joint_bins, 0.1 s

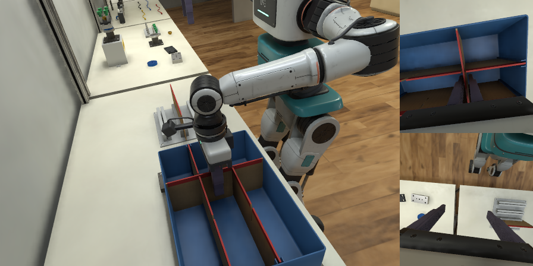R joints -31 138 57 105 132 -91 51, 384 -215 289, 0 0 -100, 0 100 0, 128. L joints 112 72 -122 85 -82 80 14, 452 498 52, 0 0 -100, 6 -100 0, 16. Torso joints 382. Base. Camera 516 947 559, -7 -80 -59, -98 18 -12

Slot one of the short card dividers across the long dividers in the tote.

128 128 128 128 128 128 128 255 129 128 128 128 128 129 128 32 128 128 128 128
